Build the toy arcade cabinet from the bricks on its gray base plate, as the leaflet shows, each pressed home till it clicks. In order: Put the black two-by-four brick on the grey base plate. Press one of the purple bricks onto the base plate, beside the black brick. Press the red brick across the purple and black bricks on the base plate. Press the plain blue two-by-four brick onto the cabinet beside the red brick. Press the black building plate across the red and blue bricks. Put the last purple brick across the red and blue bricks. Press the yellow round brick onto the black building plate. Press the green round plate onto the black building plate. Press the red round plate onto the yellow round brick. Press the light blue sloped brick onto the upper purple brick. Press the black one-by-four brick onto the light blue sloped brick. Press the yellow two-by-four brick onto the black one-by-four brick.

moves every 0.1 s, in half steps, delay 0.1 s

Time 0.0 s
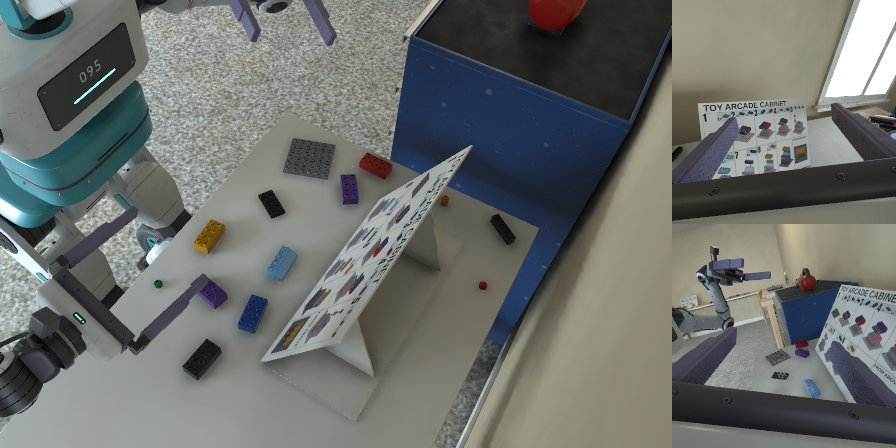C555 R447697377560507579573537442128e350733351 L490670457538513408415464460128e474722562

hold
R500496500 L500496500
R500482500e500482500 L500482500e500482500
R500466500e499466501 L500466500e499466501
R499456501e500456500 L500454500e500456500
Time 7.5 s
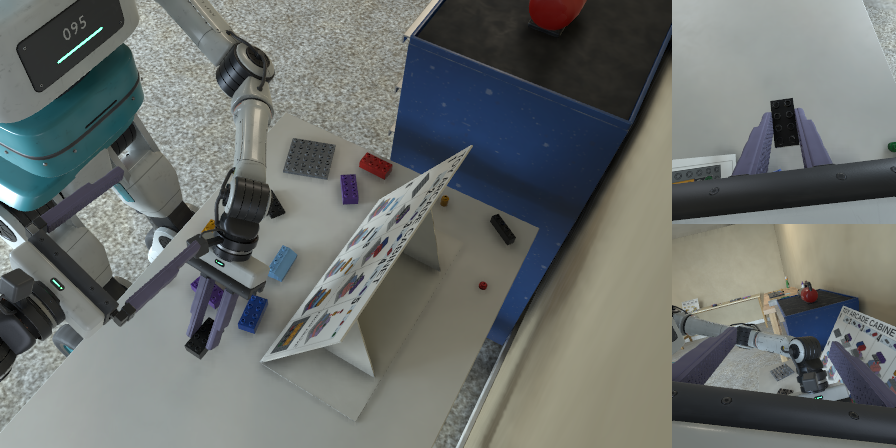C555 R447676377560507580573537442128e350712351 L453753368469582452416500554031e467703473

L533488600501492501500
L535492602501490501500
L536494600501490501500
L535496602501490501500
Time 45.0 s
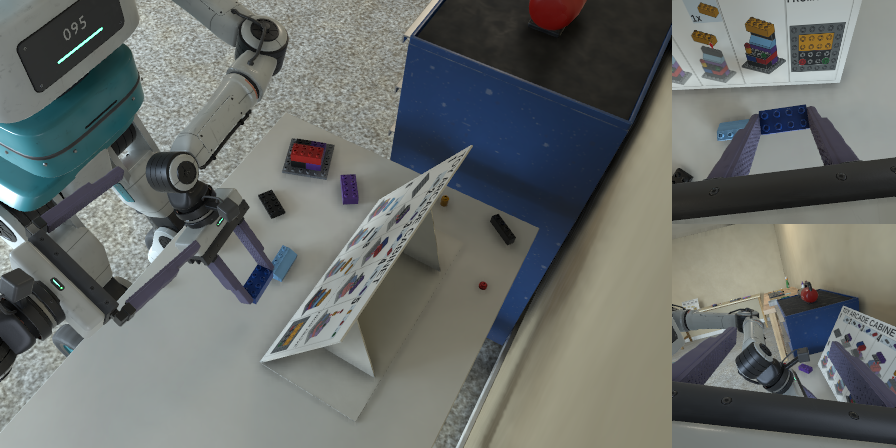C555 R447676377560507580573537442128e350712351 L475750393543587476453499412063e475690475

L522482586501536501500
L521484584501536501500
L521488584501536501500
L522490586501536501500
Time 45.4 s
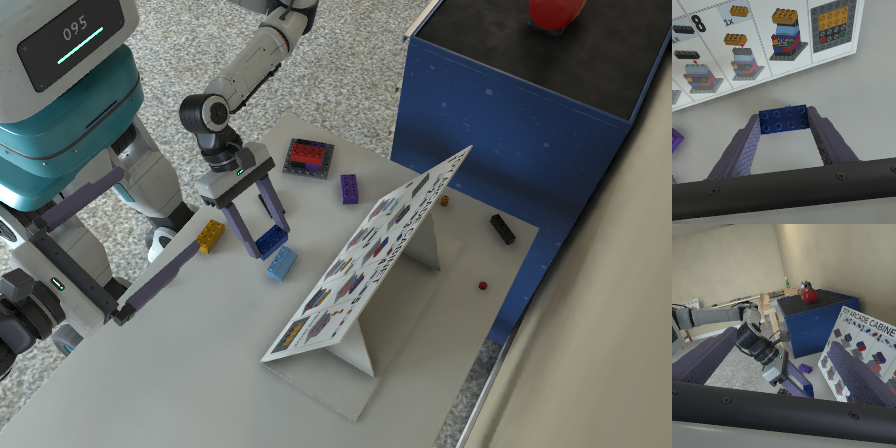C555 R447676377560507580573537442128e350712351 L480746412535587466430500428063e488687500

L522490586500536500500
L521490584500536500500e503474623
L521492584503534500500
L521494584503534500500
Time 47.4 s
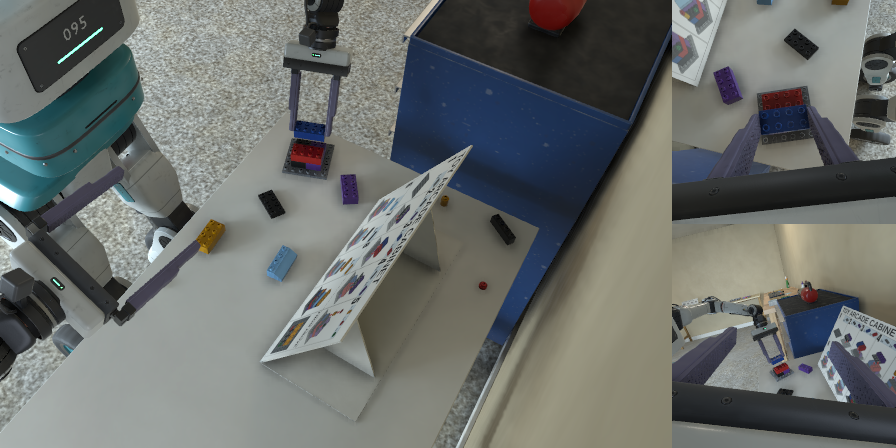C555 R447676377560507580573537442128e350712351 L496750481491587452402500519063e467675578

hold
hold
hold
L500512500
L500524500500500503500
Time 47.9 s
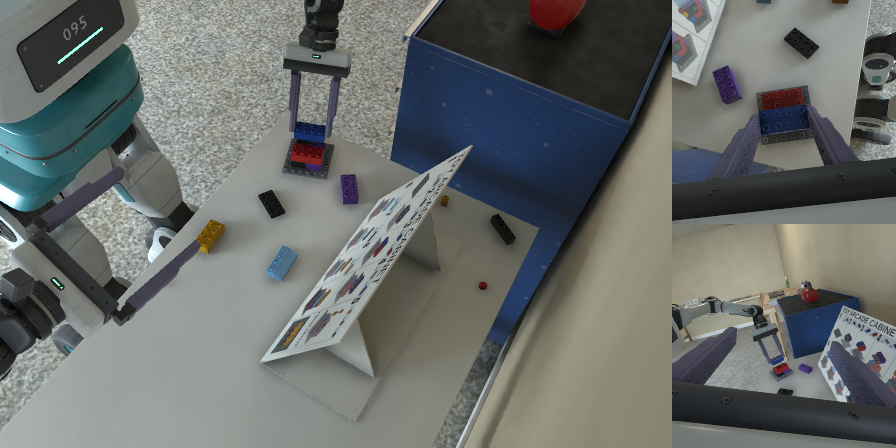C555 R447676377560507580573537442128e350712351 L496751481491587452402500519063e467675578

L500528500
L500524497
L500516497
L501510499
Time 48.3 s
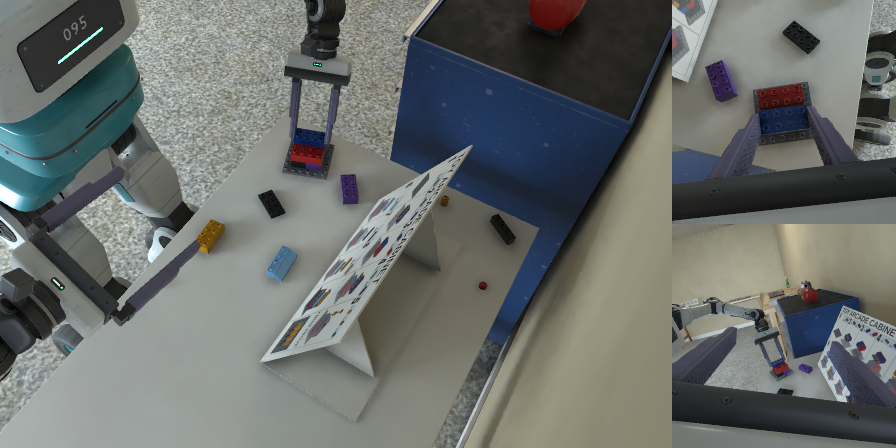C555 R447676377560507580573537442128e350712351 L496756481489587452402499519063e468677577

L501510501
L500510500
L500512500
L500518500500500500500
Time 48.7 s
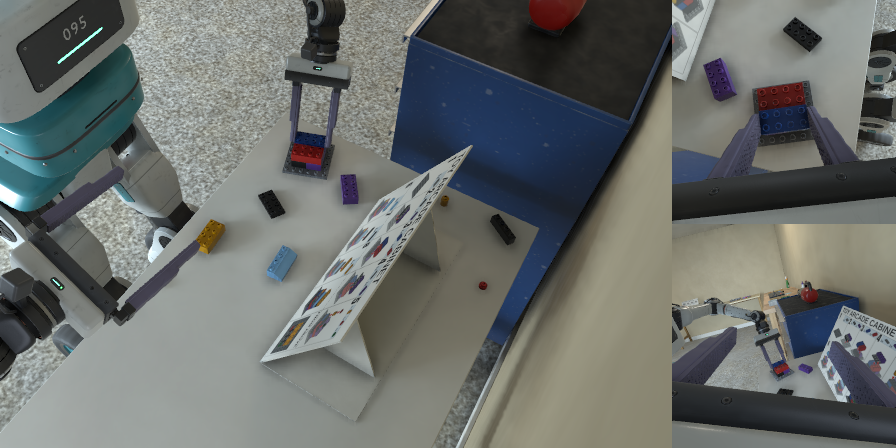C555 R447676377560507580573537442128e350712351 L496758481490587452402499519063e469677576

L499522501
L499526501
hold
hold
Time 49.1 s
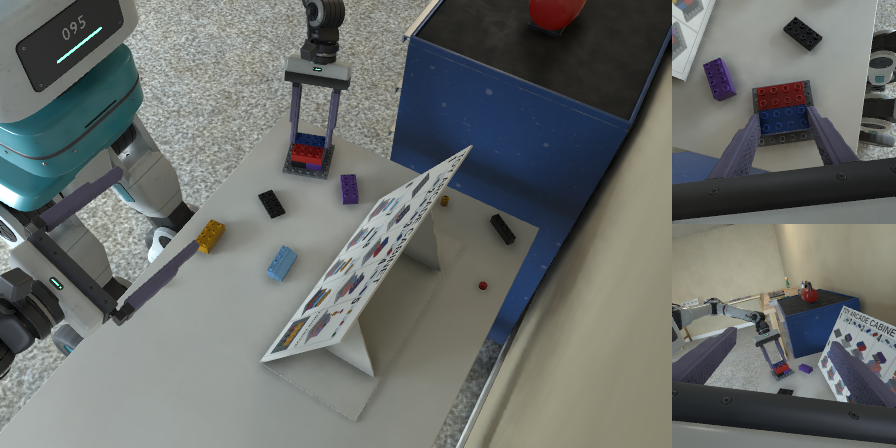C555 R447675377560507580573536442128e350712351 L496758481490587451402500519063e469678576

L499514501
L499506501
L499504501
hold
hold
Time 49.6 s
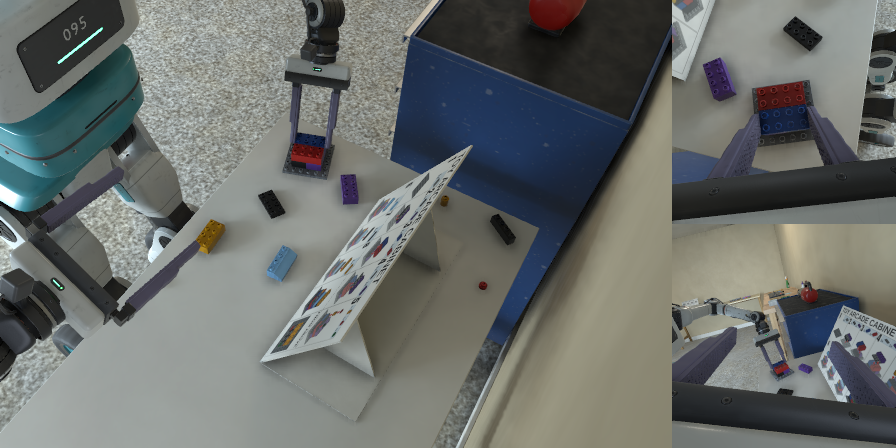C555 R447676377560507580573537442128e350712351 L496758481490587451402500519063e468678576

L500504500501500501510
L500504500501500501509
hold
hold
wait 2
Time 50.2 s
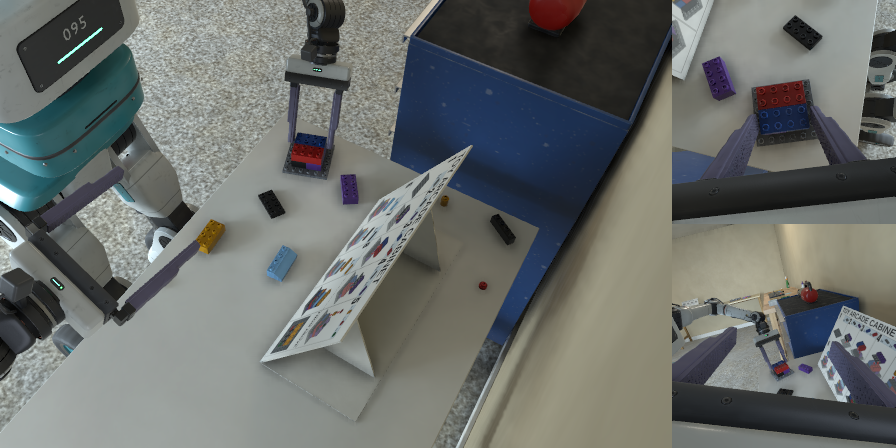C555 R447676377560507580573537442128e350712351 L496759481490587452402499519072e469678576

L499494499
L500472500
L500450500500498500500
L497454491500486500500
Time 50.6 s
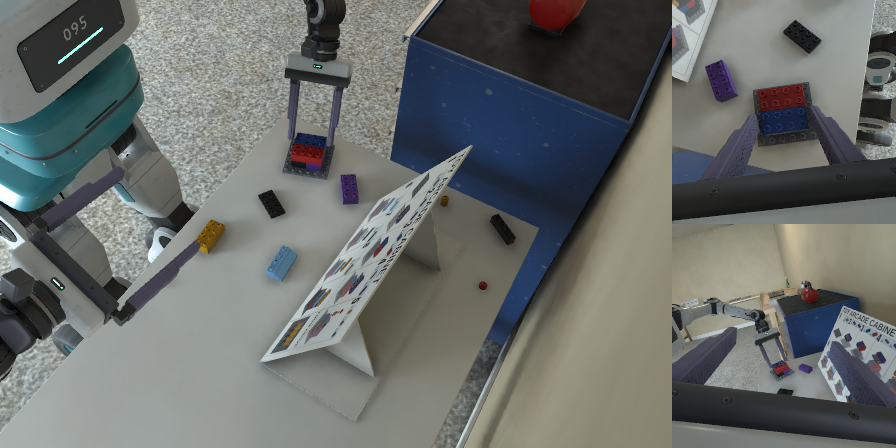C555 R447676377560507580573537442128e350712351 L496755481490587452402499519072e468677577

L494470481500474500500
L492484477500466500500
L492492477500462500500
L492494477500462500500e506494497
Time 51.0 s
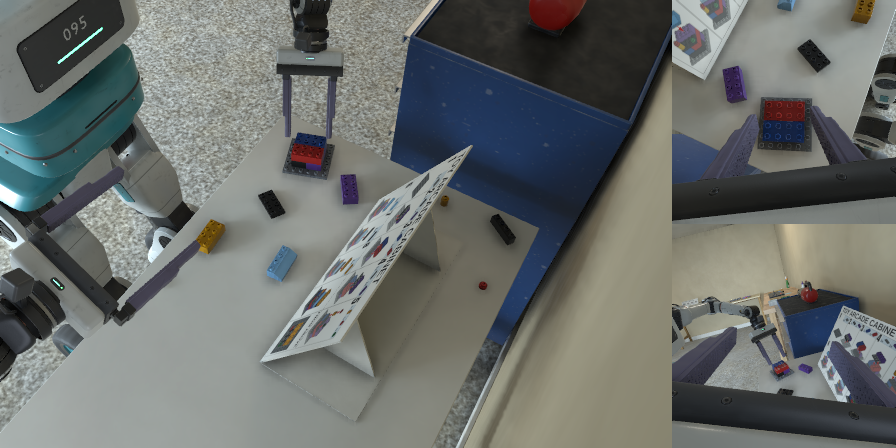C555 R447676377560507580573537442128e350712351 L495749477500587451400499498072e467676578

L491496478500462500516
L492496477500462500500
L491500478500462500500
L494498479500462500500
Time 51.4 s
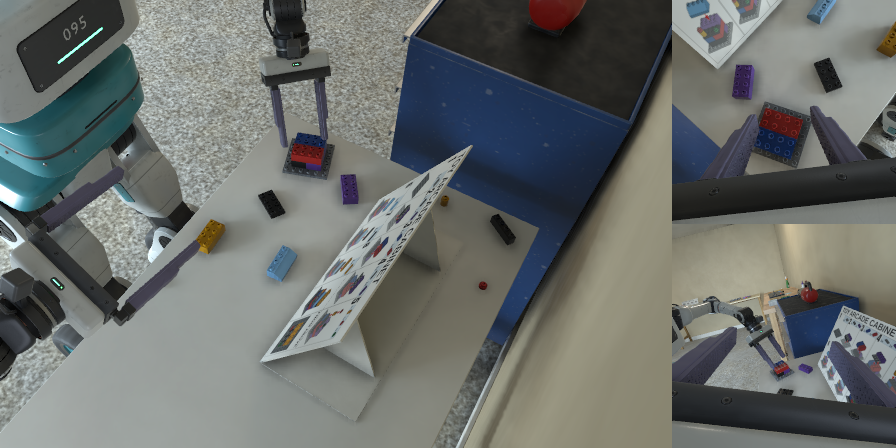C555 R447676377560507580573537442128e350712351 L493748472515587453405500470072e469675576

L492500480500462500500
L492500480500462500500
L492500480499462501500
L492502480499462501500
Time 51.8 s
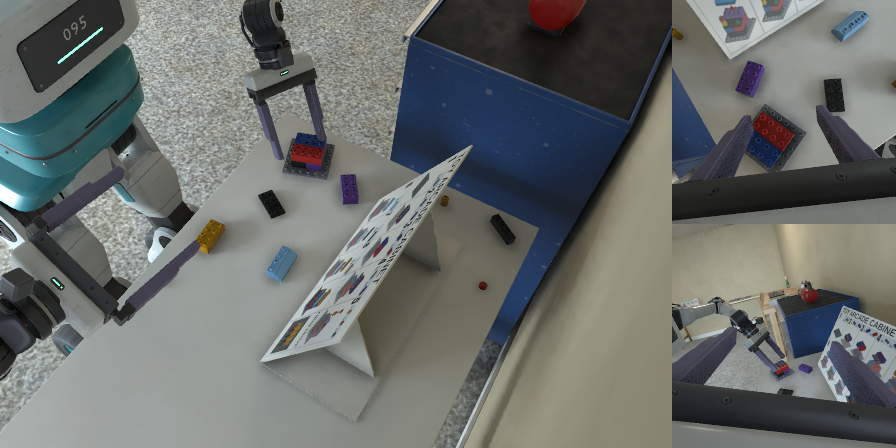C555 R447676377560507580573537442128e350712351 L491748467527587459417500444088e474678570

L491502481500464500500
L491502481501464501500
L491502481501462501500e535516432
L491504481500462500500e531516427
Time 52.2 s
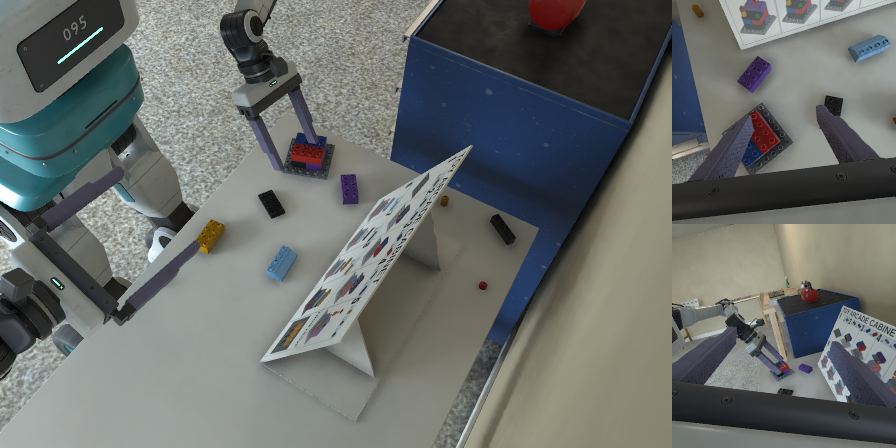C555 R447676377560507580573537442128e350712351 L490748463537587469436499423088e482682559

L489504483500462500500
L489504483500462500500
L491504481500462500500
L489506483500464500500
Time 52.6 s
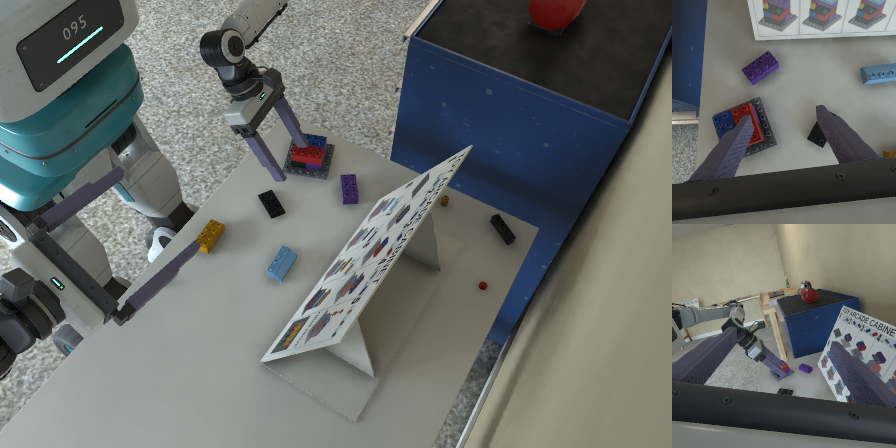C555 R447676377560507579573537442128e350712351 L487749459545587481461499408088e488687543

L486506483500464500500
L486504483500462500500e505512424
L488506481500462500500e507492422
L488508481500464500500e505480427
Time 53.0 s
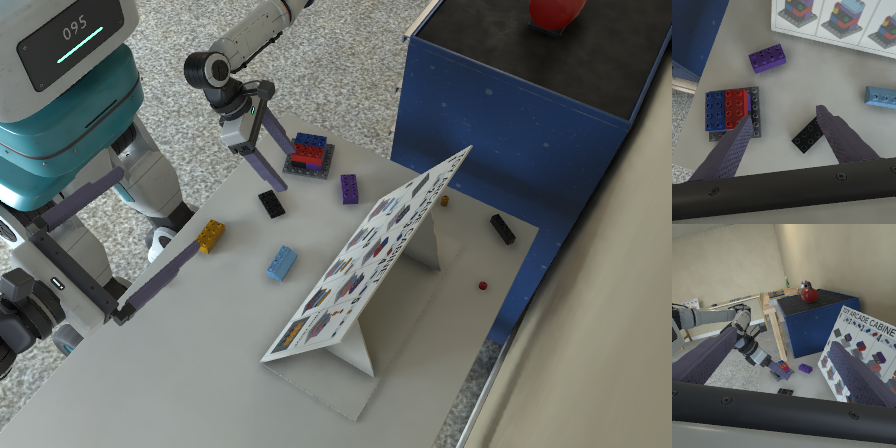C555 R447676377560507580573537442128e350712351 L485750455548587494489499401088e489691526

L486508483501464501500e502474429
L485508484501464501500e498472431
L486510483500462500500e495472433
L486514483500462500500e494474440
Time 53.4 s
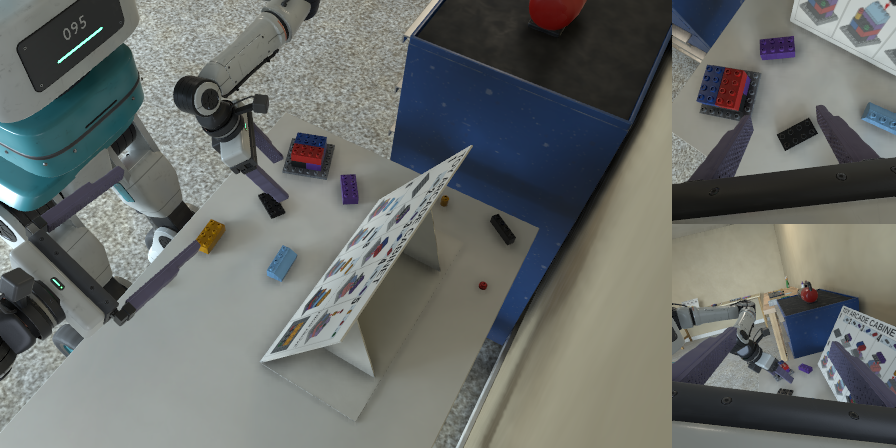C555 R447676377560507580573537442128e350712351 L482752451548587509517500402088e490686510

L486518483500464500500e489476442
L486524485500468500500e489486453
L488528487500474500500e487504463
L493526493499484501500e492512483
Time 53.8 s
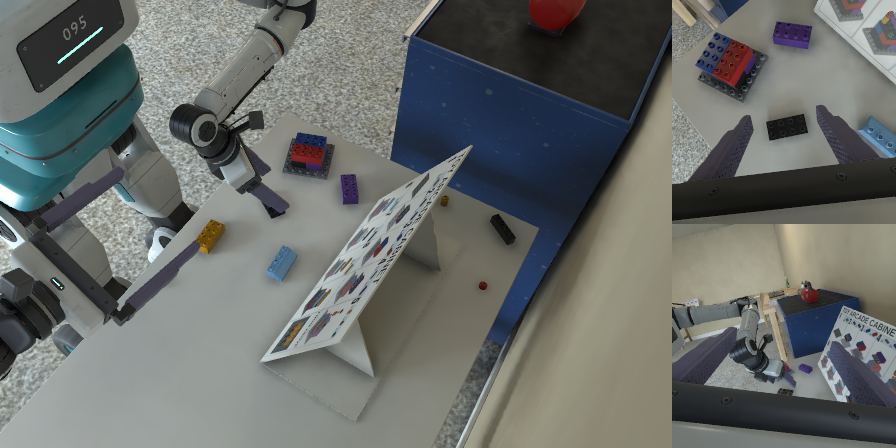C555 R447676377560507580573537442128e350712351 L479756447544587521543500410088e488681497

L499520499
L500510500
L500504500500502500500
hold
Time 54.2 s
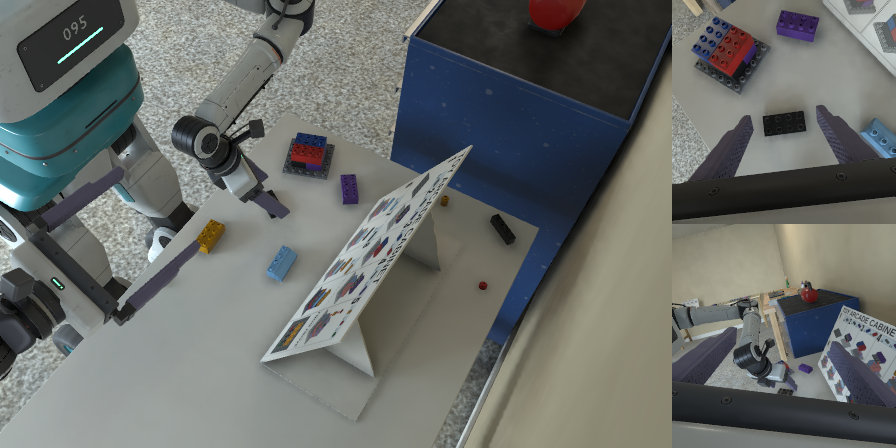C555 R447676377560507580573537442128e350712351 L478760447543588523547500412088e487683494

hold
L501512501
L503524506
L501524504
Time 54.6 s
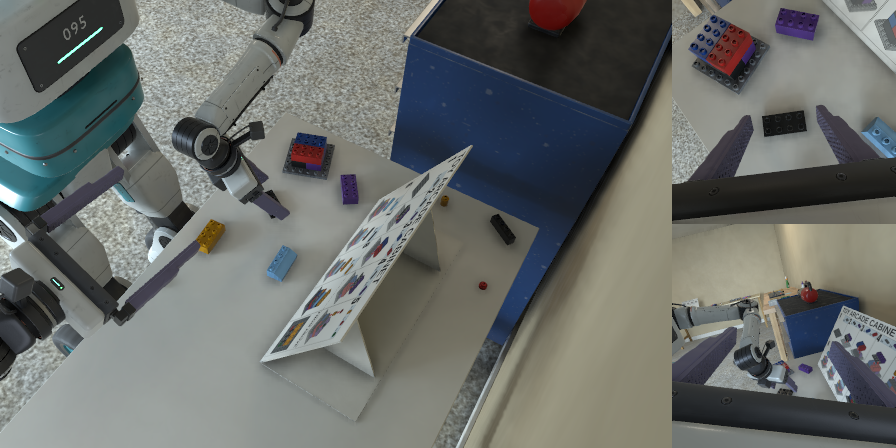C555 R447676377560507580573537442128e350712351 L478762447543588523546500411088e487684494

L501518501
L500510500
L500504500
L499502499
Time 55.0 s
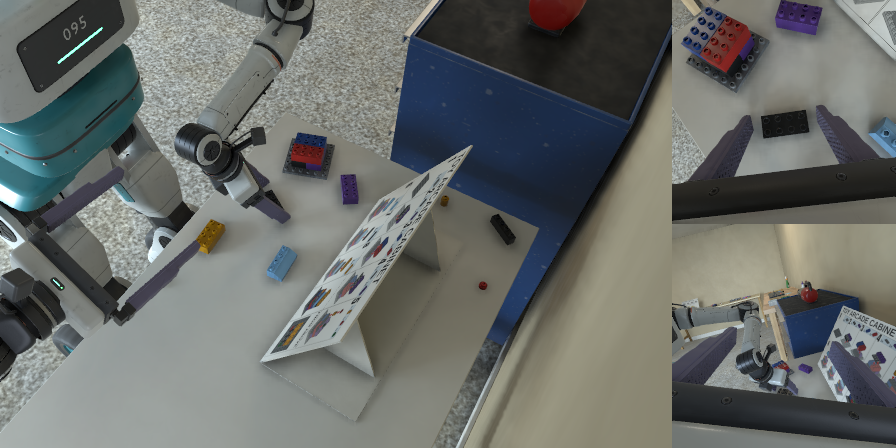C555 R447676377560507580573537442128e350712351 L479765448543587523546500411088e486686495

L500502500500500500460
L500500500500500500460
L500500500500500500460
hold
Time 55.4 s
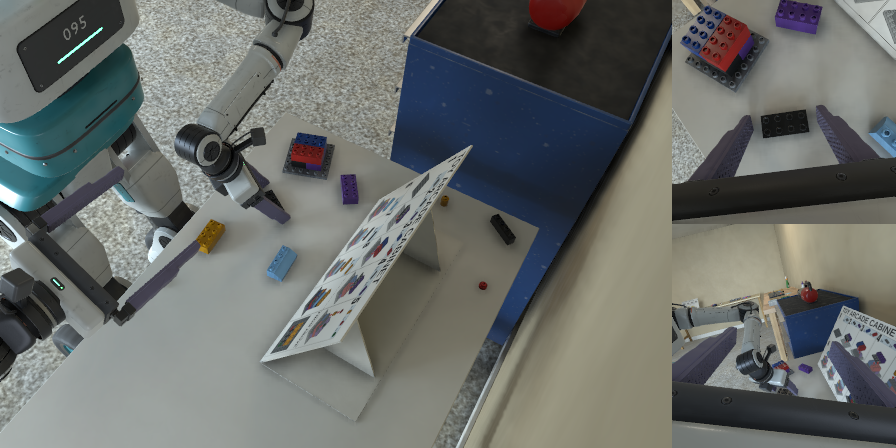C555 R447676377560507580573537442128e350712351 L479766447543587523546500411088e486686495

L500500500500500500460
L500500500500500500460
L500498500500500500490
L500492500500500500490
L500482500500500500490
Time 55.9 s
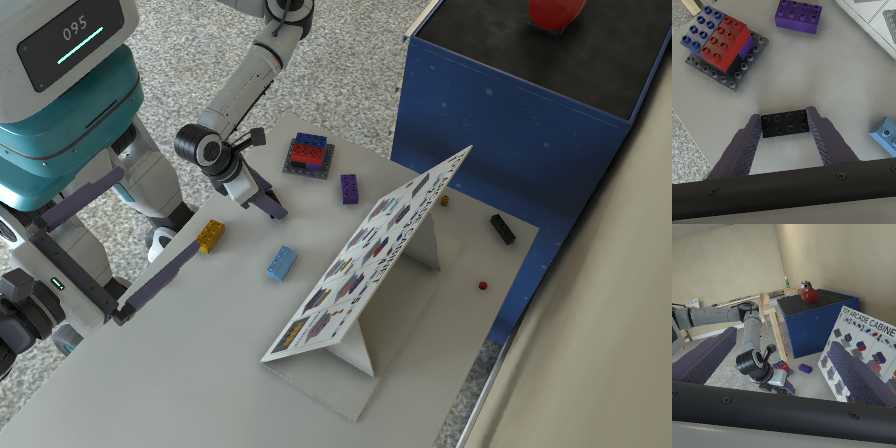C555 R447676377560507580573537442128e350712351 L479765447543587523546500411063e486686495

L500468500
L500460500
L501472501
hold
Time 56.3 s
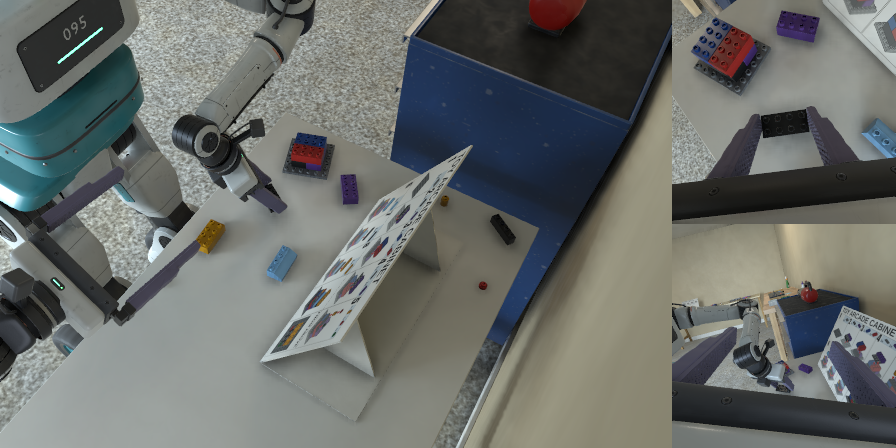C555 R447676377560507580573537442128e350712351 L479760447543588522546500411063e487683495

L500500500
hold
hold
hold
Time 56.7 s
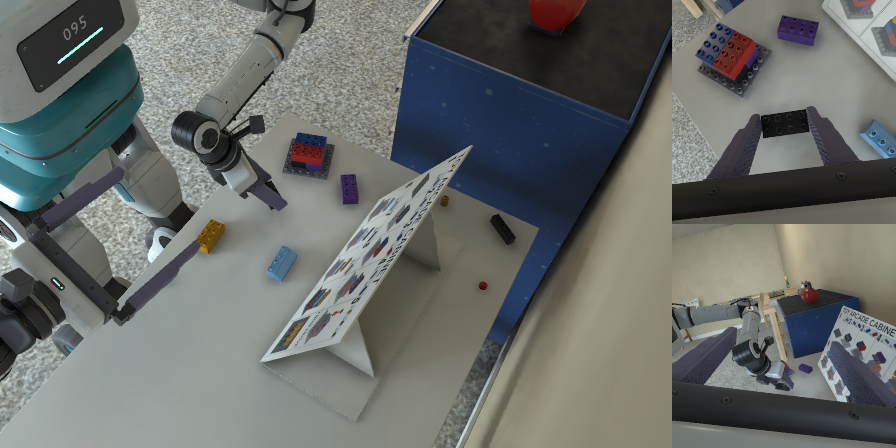C555 R447676377560507580573537442128e350712351 L479758447543587523546500411063e487683495

L505476512500506500500
L512452522500514500500e516454532
L520448536500522500500e520430547
L525458548500530500500
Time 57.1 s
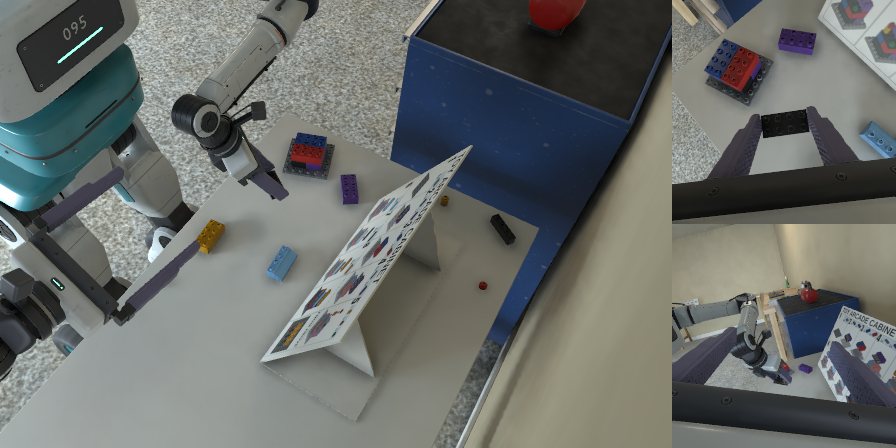C555 R447675377560507580573537442128e350712351 L480751451545587519539500408063e489678499

L526468552501532501500
L528476553501532501500
L526484552500534500500
L526488552501534499500
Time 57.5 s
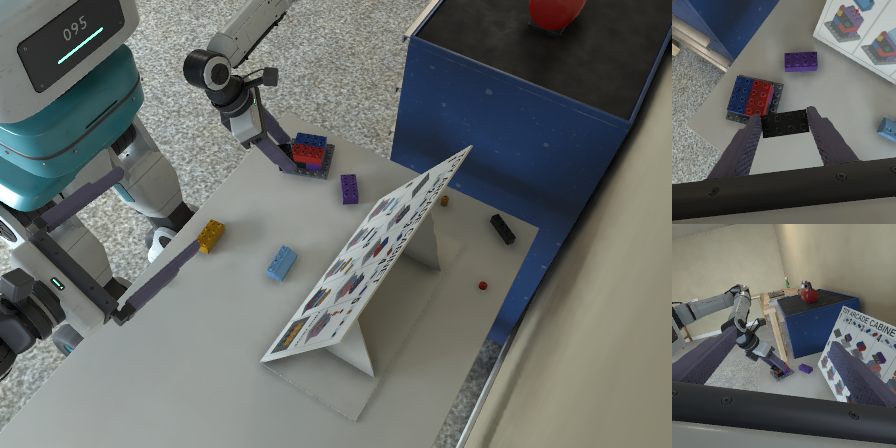C555 R447676377560507580573537442128e350712351 L486745462547588507515500401063e492668517

L525494553501532499500
L525500550500532500500
L522512547500530500500
L518522540500524500500
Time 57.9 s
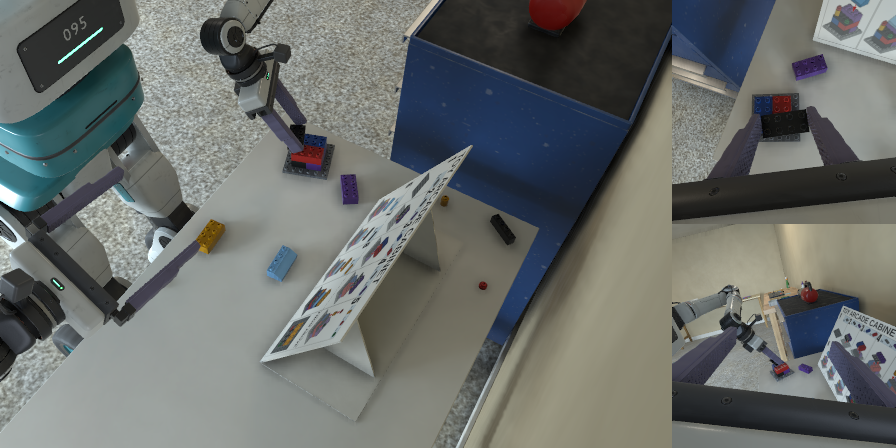C555 R447676377560507580573537442128e350712351 L492744474548587495490500401063e490667541

L511524523500514500500
L504522507
L500518500
L500512500500500500500
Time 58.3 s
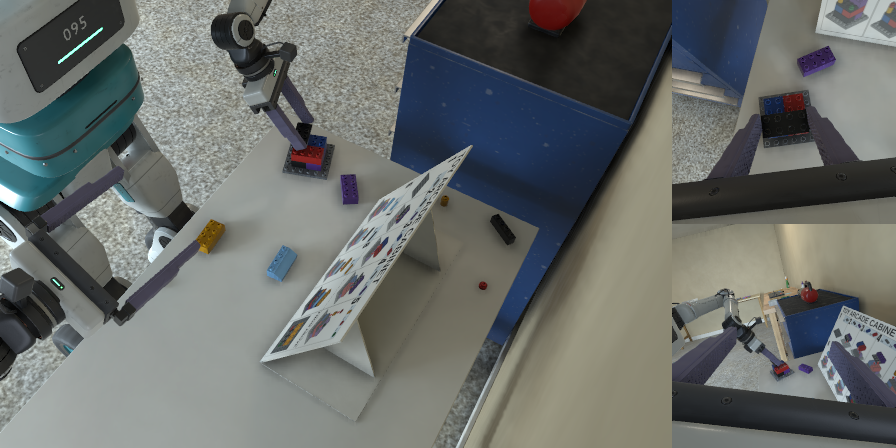C555 R447676377560507580573537442128e350712351 L494749478547588491481500402063e485669553

L500508500
L500506500
L500504500
L500504500
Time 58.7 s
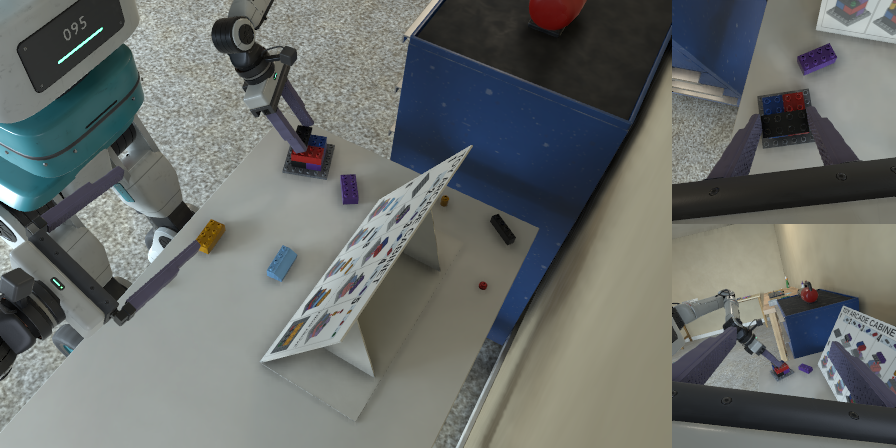C555 R447676377560507580573537442128e350712351 L494751478547587490481500402063e486670553

hold
hold
hold
L499504499503500500500
L497508497
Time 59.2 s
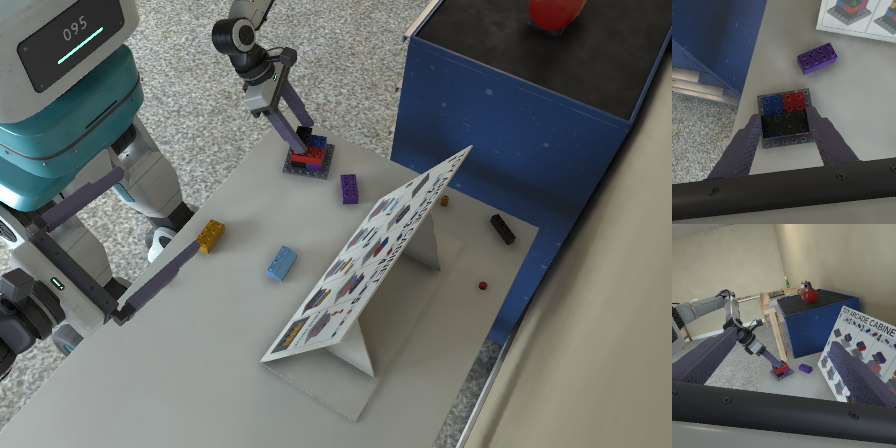C555 R447676377560507580573537442128e350712351 L494751478547587490481500402063e486671553

L499508499
L500508500
L500508500
L500510500
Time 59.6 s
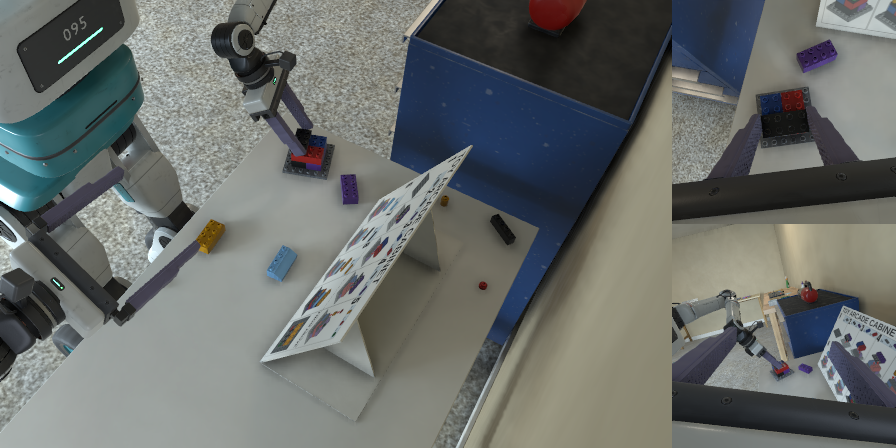C555 R447676377560507580573537442128e350712351 L493753478547588491481501402063e486671551

L500514500
L500518500
L500522500
L500524500
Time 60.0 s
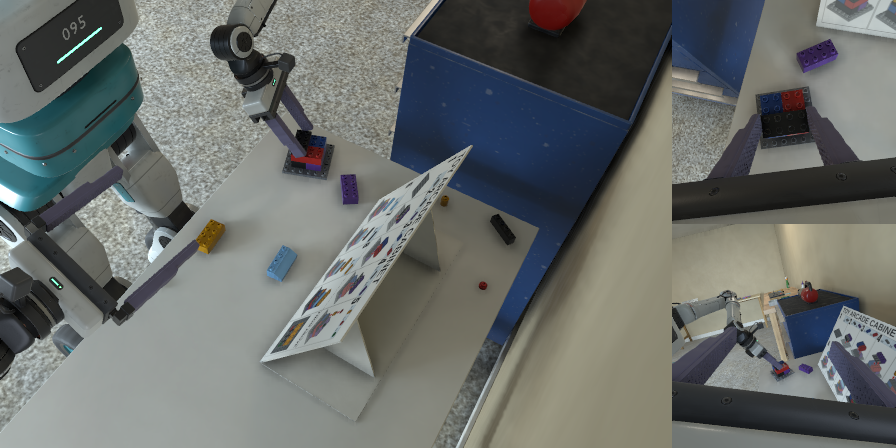C555 R447675377560507580573536442128e350712351 L493754478549587491481501402063e487672550

L500522500
hold
L500512500
L499504501
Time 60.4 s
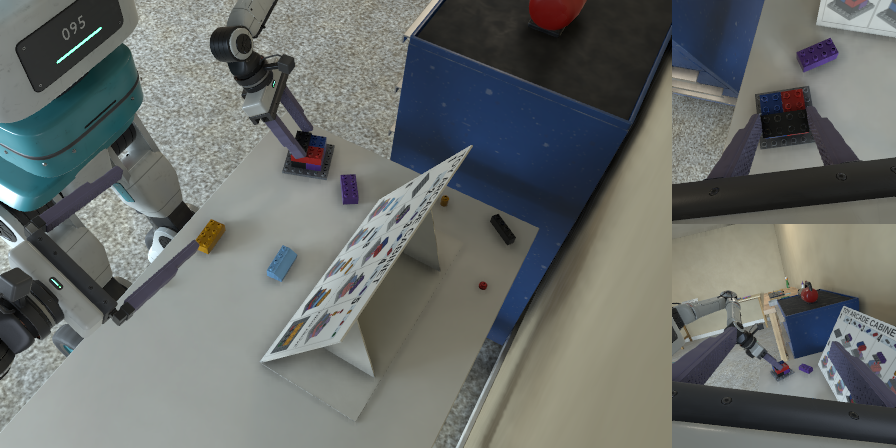C555 R447676377560507580573536442128e350712351 L493754478549587491481501402063e487673550

hold
L500502500
hold
hold
L500502500500500503510
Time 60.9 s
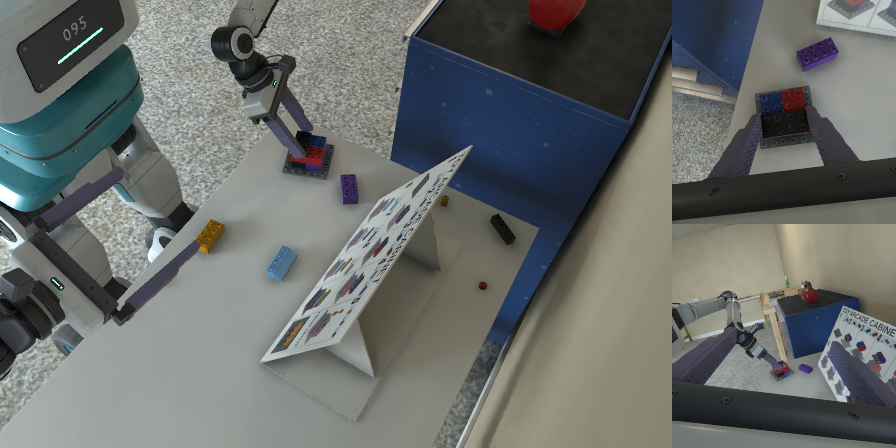C555 R447675377560507580573537442128e350712351 L493754478548587491481501402063e487672550

L500502500500500503509
hold
hold
L500490500
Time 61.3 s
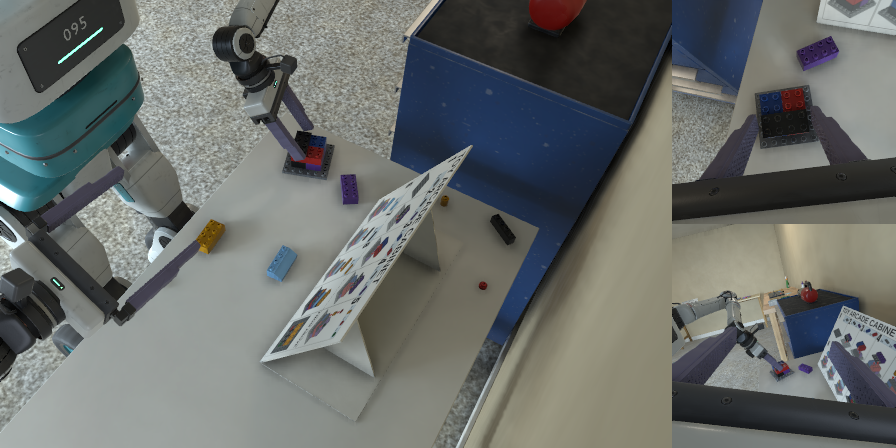C555 R447676377560507580573537442128e350712351 L493755478547588492481501402073e486672550

L500474500
L512464489500496497500
L535462467500490494500e515474467
L554472452499484493500
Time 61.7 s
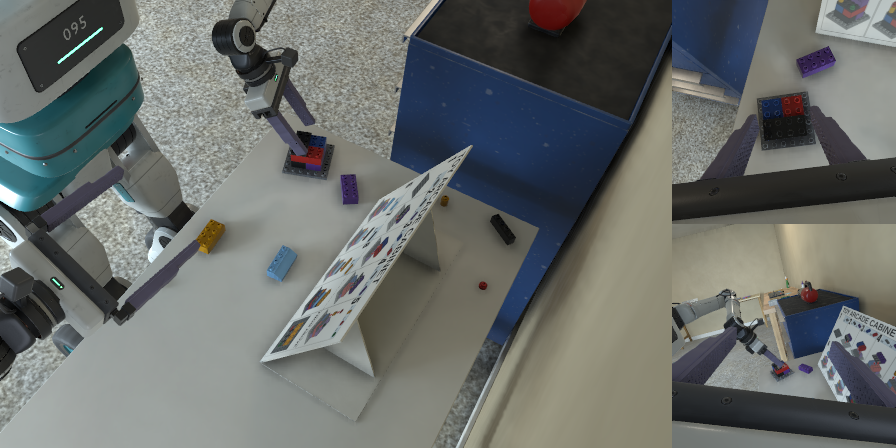C555 R447675377560507580573537442128e350712351 L495749476548587492483501401072e487670550

L563488444497480491500
L563506444497480491500
L561516443499480493500
L556530448499482493516e511516427
